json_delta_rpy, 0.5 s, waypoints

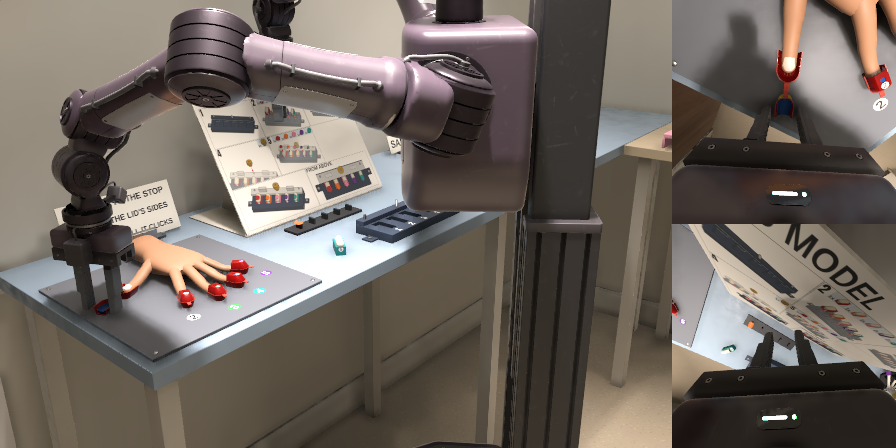R 402 -281 216, 0 0 -100, 4 -100 0, 30. L 586 212 26, 0 0 -100, -99 16 0, 37. Base. Camera 93 1110 493, 13 -93 -34, -99 -13 -3

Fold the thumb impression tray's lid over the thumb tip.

{"right": {"position": {"x": -0.1, "y": 0.1, "z": 0.0}, "rotation": {"roll": 0.1, "pitch": 0.0, "yaw": -0.1}}, "left": {"position": {"x": 0.2, "y": -0.3, "z": 0.0}, "rotation": {"roll": 0.4, "pitch": 0.0, "yaw": 0.4}, "grip": 0.30}, "base": {"forward": -0.1, "left": 0.0, "turn_left": 0.0}}
